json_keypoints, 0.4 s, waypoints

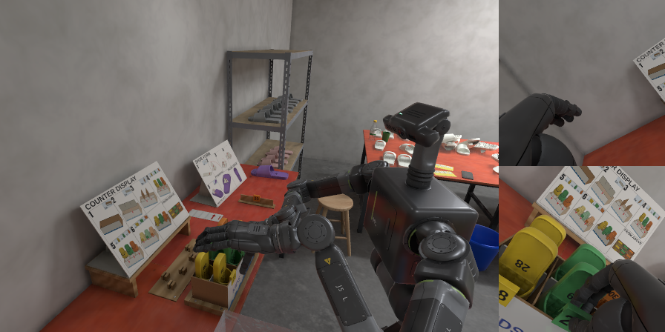R 506 -84 165, 26 -7 -96, 93 -25 27, 6, tips 15 37 124, 24 57 126, 6 58 126, -10 43 56, -22 42 51. L 532 256 425, 57 -6 -82, -82 9 -57, 96, tips 15 12 123, 21 -106 124, 4 -106 125, -13 -107 122, -28 -104 102. Base. Camera 449 760 867, 5 -92 -40, -100 -6 2
{"right": {"points": [474.5, -75.7, 280.4, 493.9, -80.9, 161.4, 518.1, -87.4, 168.5], "thumb": [14.7, 36.5, 124.3], "index": [23.9, 56.8, 126.0], "middle": [5.9, 58.4, 125.7], "ring": [-10.1, 43.2, 55.8], "little": [-21.9, 41.6, 50.8]}, "left": {"points": [463.4, 263.1, 523.6, 484.3, 261.0, 391.9, 579.0, 251.0, 458.3], "thumb": [15.1, 12.0, 123.1], "index": [21.1, -105.7, 124.2], "middle": [4.0, -106.2, 125.3], "ring": [-12.5, -106.9, 121.5], "little": [-28.1, -104.4, 102.2]}, "base": [0.0, 0.0, 0.000]}

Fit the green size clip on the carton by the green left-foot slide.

{"right": {"points": [475.3, -76.1, 274.5, 498.6, -81.9, 156.5, 517.1, -87.3, 162.1], "thumb": [16.0, 46.9, 121.2], "index": [22.9, 50.8, 124.0], "middle": [5.7, 54.7, 124.0], "ring": [-10.2, 43.4, 55.6], "little": [-21.5, 41.6, 50.8]}, "left": {"points": [463.1, 263.1, 523.6, 484.1, 261.2, 392.0, 578.7, 251.1, 458.4]}, "base": [0.0, -0.1, 0.000]}
